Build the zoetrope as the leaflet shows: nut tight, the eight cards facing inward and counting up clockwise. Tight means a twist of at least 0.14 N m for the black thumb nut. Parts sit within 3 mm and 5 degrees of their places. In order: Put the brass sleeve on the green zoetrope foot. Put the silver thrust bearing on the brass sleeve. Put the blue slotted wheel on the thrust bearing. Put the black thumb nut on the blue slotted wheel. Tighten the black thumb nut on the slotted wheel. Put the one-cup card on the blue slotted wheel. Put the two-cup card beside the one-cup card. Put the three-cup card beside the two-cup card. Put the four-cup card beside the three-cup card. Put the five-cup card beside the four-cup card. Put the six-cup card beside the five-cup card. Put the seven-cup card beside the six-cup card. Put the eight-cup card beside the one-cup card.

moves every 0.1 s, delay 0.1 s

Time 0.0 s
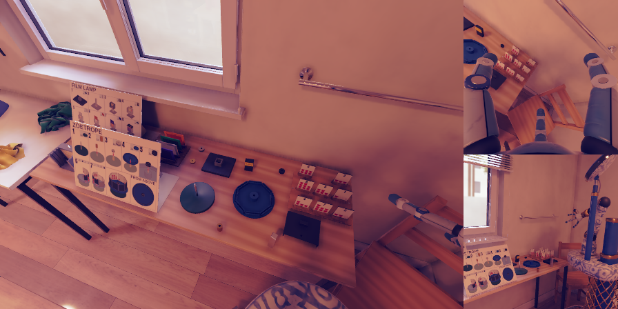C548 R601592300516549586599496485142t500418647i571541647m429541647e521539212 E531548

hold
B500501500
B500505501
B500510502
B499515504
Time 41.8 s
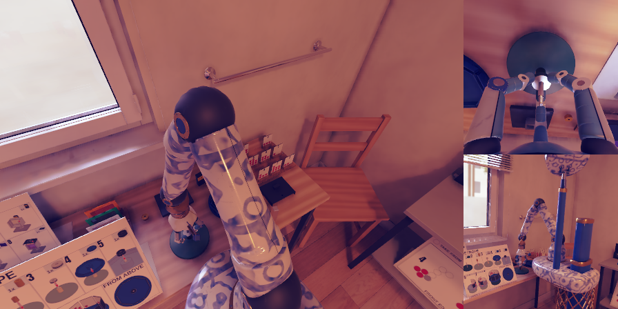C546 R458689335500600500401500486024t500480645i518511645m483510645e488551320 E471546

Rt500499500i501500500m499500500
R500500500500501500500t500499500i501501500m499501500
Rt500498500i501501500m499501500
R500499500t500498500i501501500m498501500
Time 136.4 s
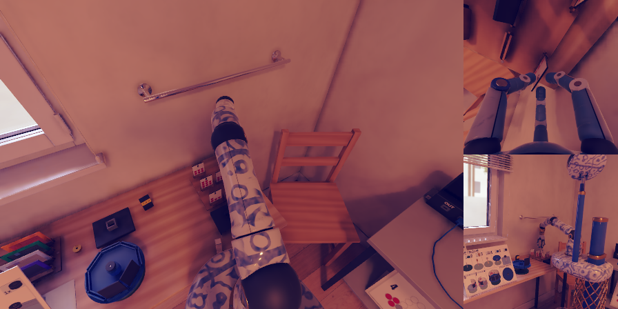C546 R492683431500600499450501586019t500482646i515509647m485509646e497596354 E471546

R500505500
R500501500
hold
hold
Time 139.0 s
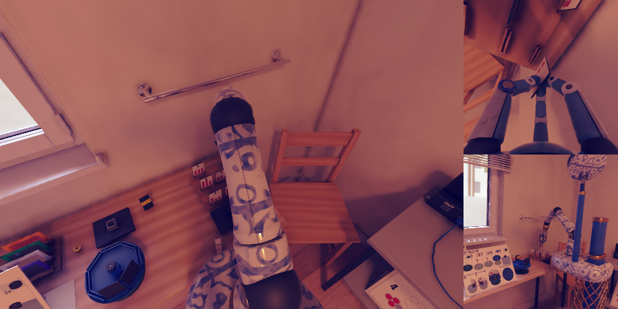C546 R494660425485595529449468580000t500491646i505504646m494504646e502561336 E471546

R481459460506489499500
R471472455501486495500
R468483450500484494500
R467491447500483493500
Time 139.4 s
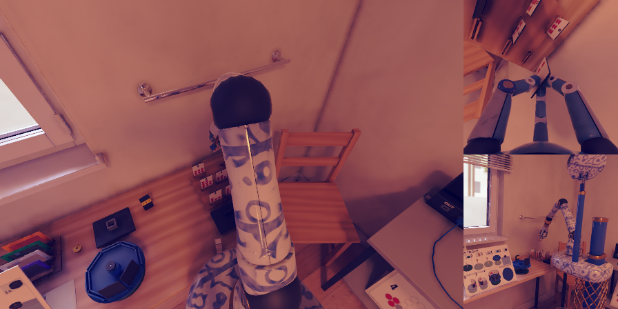C546 R483646406483593533434465566000t500491646i505504646m494504646e502545317 E471546

R467496445501482492500
R469499444501480492500
R473500442500479492500
R476501441500479493500
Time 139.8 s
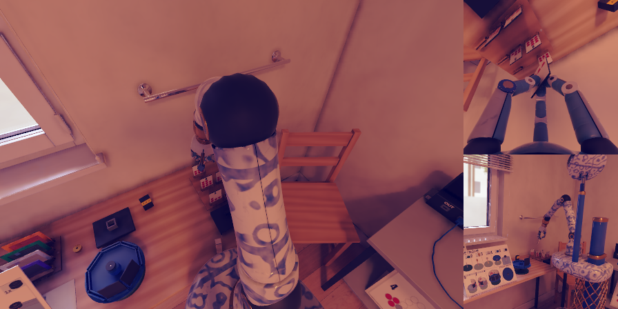C546 R469645381484594531414471542000t500491646i505504646m494504646e501538300 E471546

R477501440500477493500
R478500440500475494500
R479500441500474495500
R478500441500472495500
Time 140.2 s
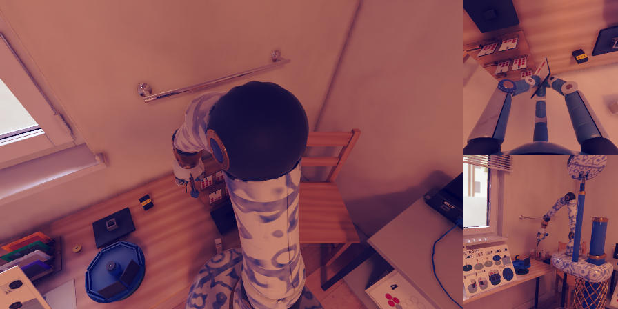C546 R459645355481594527403479508000t500491646i505504646m494504646e506533287 E471546

R477500441500471496500
R475500442500470496500
R474500443501469496500
R471501444501468496500
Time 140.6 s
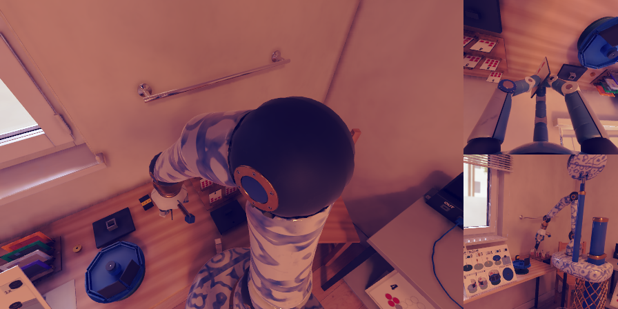C546 R448645330476595520408485464000t500491646i505504646m494504646e511532278 E471546

R469501445501468497500
R466500447501468498500
R463500448501469499500
R459500452501471498500
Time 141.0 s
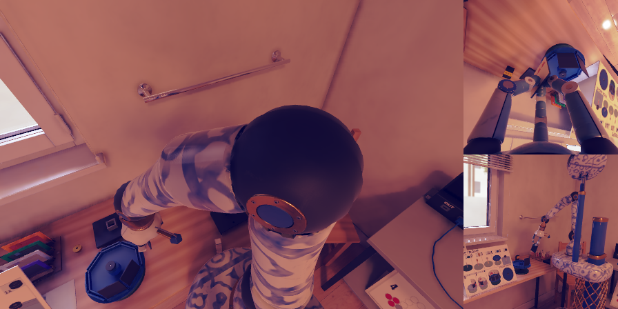C546 R434645307472595512434490426000t500491646i505504646m494504646e509532277 E471546

R454499456501474497500
R452499462501478496500
R454500469501483495500
R459500476501488496500
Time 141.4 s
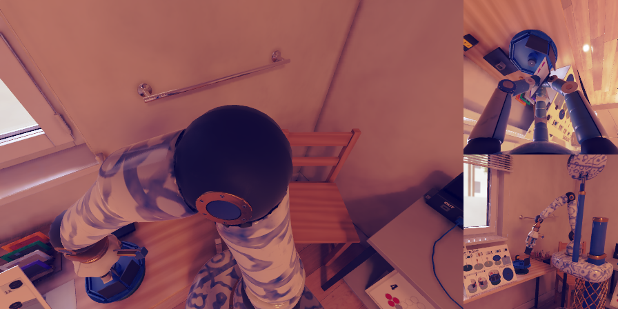C546 R414645290476597506461496408000t500491646i505504646m494504646e495535281 E471546

R467500483501491498500
R477500489500494499500e481507499
R485500493500497500500
R493500496
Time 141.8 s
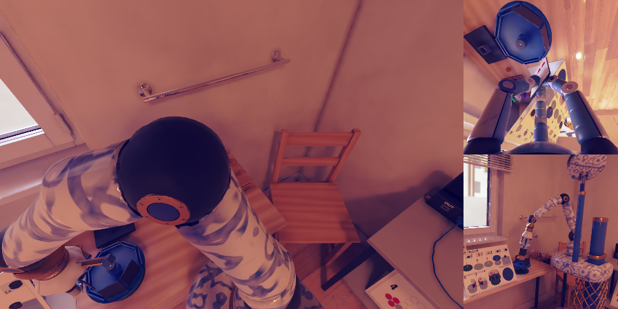C546 R403645284478597504470498405000t500491646i505504646m494504646e485538281 E471546

R498499500
hold
hold
R495504499499499494500
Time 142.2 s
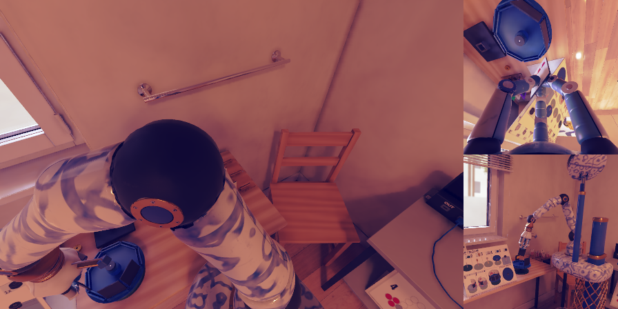C546 R403644284478597505470498405000t500491646i505504646m494504646e485538281 E471546

R490509498498498488500
R487518499497498486500
R489525500497498486500
R493528501498499491500
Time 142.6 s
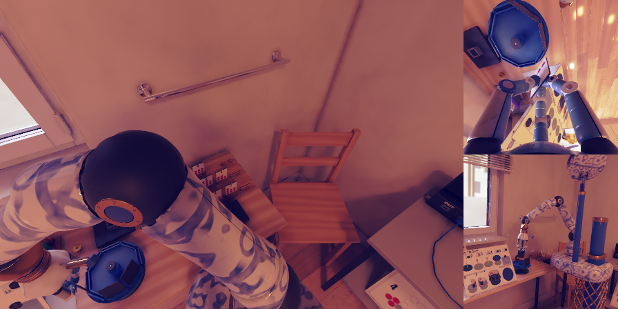C546 R399652284497600500473500404000t500491646i505504646m494504646e470547285 E471546

R497528500
R501524500
R501519500
R500512500
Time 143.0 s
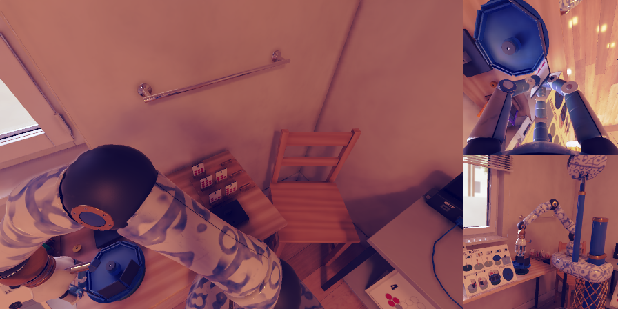C546 R398663283500600500473500404000t500491646i505504646m494504646e464552286 E471546

R500507500
hold
hold
hold
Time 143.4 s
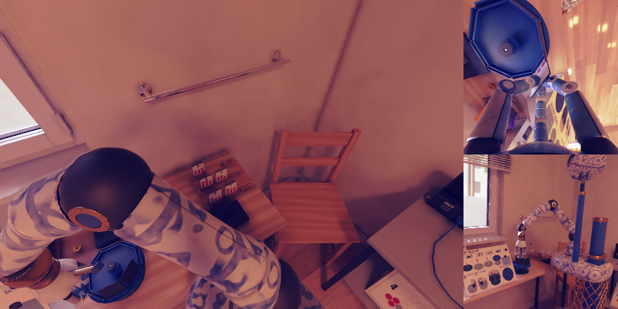C546 R398665283500600500473500404000t500491646i505504646m494504646e463552286 E471546

R501501501
R501502502
R501503502500501499500
R501504501
R501505500
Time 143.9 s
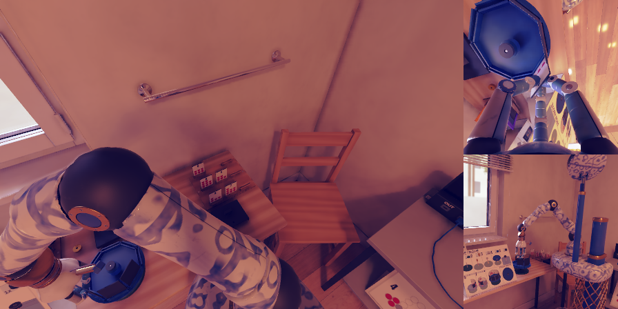C546 R399666284500600500472500404000t500491646i505504646m494504646e462553287 E471546

R500505500
R500505500
R500506500
R500505500
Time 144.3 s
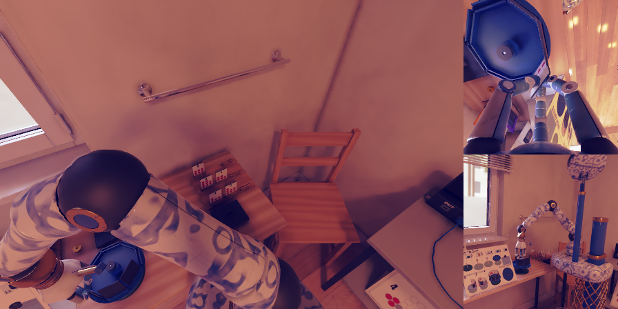C546 R399668284500600500472500404000t500491646i505504646m494504646e461554287 E471546

R500505500
R500504500
R501503500
R501502500
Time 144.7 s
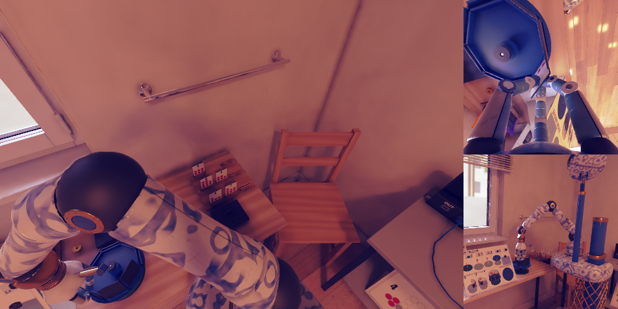C546 R399670284501600500472500404000t500491646i505504646m494504646e460555287 E471546

R500501500
hold
R500500500
hold
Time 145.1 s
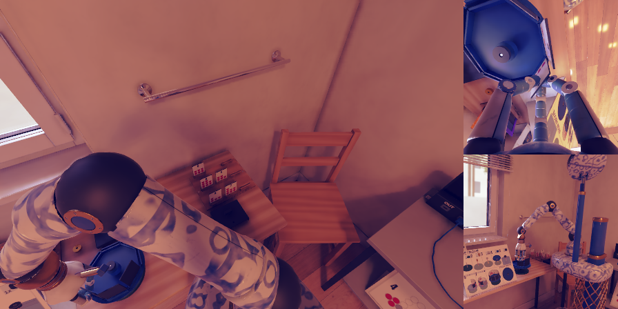C546 R399671284500600500472500404000t500491646i505504646m494504646e460555287 E471546

hold
Rt500510494i487492491m513492491
R500500500500499500500t500501500i499500500m501500500
Rt500499500i501500500m499500500
R500500500500500500500t500499500i501501500m499501500
R500500500500501500500t500498499i501500499m499500499
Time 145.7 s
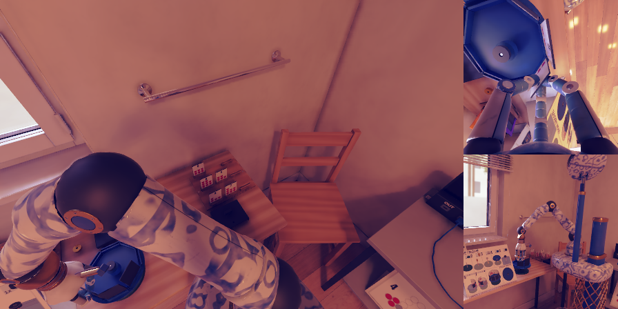C546 R399671284501600500473500404003t500488647i506505646m492505647e460555287 E471546

R500499500t500498499i502501499m498501499
R500492500t500493500i508504500m493503500
R502483501500500501500t500493500m493504500
R509475504500503504500t500496501i507503501
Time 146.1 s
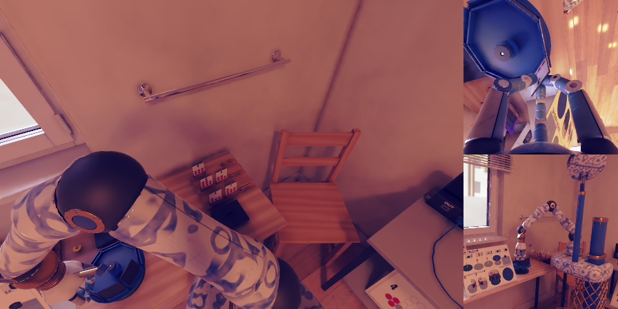C546 R399667284500600500472500404015t500482646i512508646m487507646e462553287 E471546

R519472508500507509500t500500501m497502501
R536481515501512516500
R550493523502518521500t500501500
R554500530500523517500
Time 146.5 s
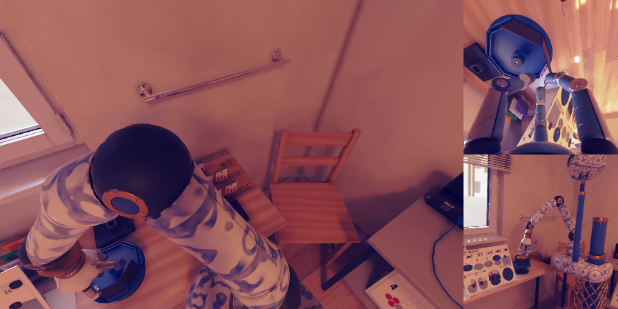C546 R412659291477597504456493410020t500482647i515509646m484509647e483540284 E471546

R551503535498527509500
R545504541496532503500
R541504544495535501500
R538503547495536500500
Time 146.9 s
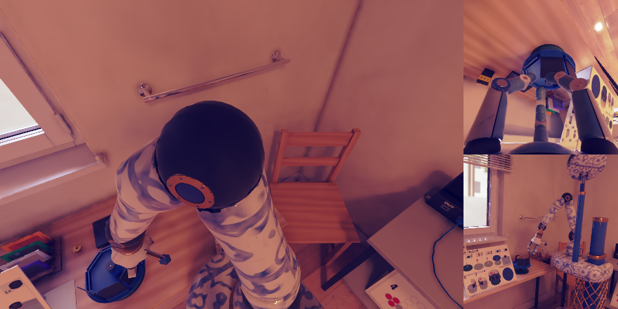C546 R432661308471595511422483440020t500482647i515509647m484509647e496535284 E471546

R536503548495537501500
R534503548495538502500
R533503549496538502500
R532504550496537502500
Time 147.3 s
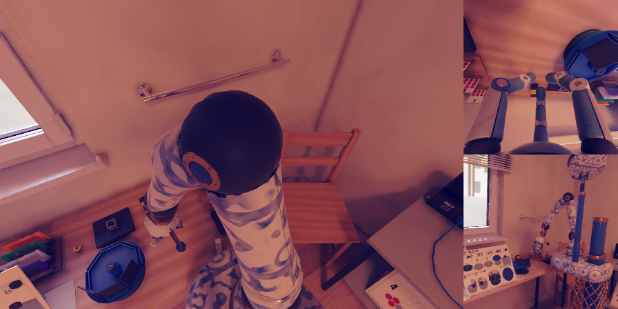C546 R448662329476595518403477492020t500482647i515509647m484509647e499535288 E471546

R532504551496537503500
R533503552497537504500
R535503551498536504500
R536504549499534504500
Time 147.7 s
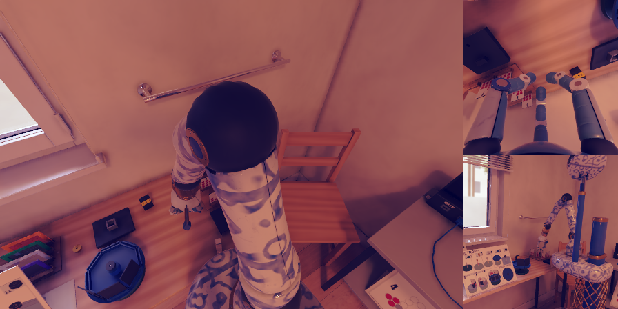C546 R463663351482595524415472545020t500482647i515509647m484509647e499537296 E471546

R536506546497531502500
R532508542490526498500e483514527
R526511537484521494500e475521533
R518518529482516492500
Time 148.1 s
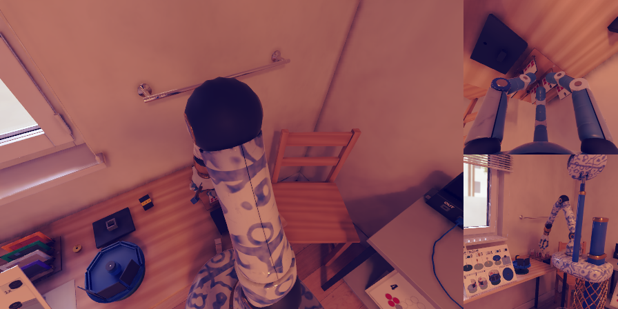C546 R477667369493599515440483578020t500482647i515509647m484509647e493543308 E471546

R514524522484512493500
R508527512491506496500
R503527504497502499500
R500523500
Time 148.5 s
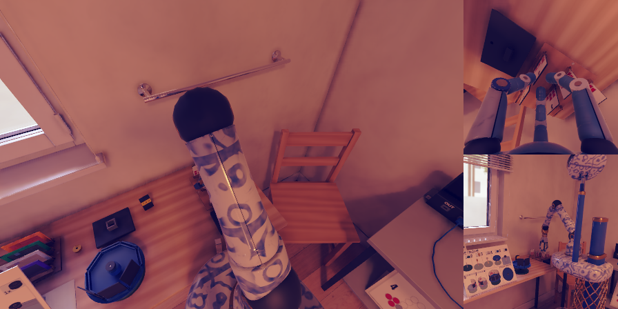C546 R481678375500600500449500586020t500482647i515509647m484509647e487554322 E471546

R499519500
R500514499
R500508499
R500504500
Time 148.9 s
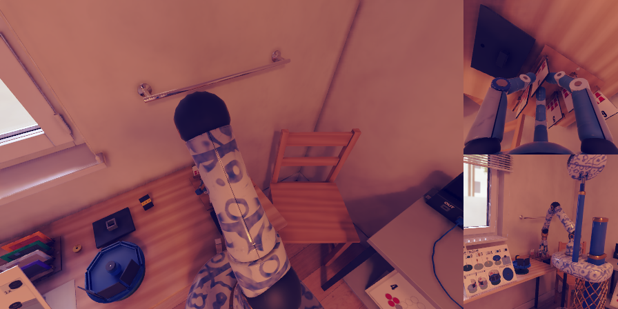C546 R481685375500600500449500586020t500482647i515509647m484509647e486557326 E471546

hold
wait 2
Rt500503500i498498500m503498500
Rt500505500i496497500m505497500
Rt500505500
